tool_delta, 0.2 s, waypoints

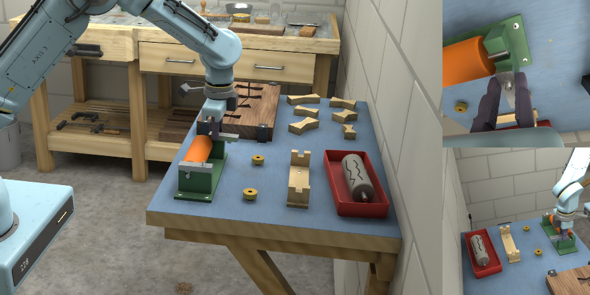R 7 498 1180, 0 100 1, 22 -1 97, 20. Camera 571, 1 42 91, 100 -3 0

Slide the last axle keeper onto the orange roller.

R500500500500500500480
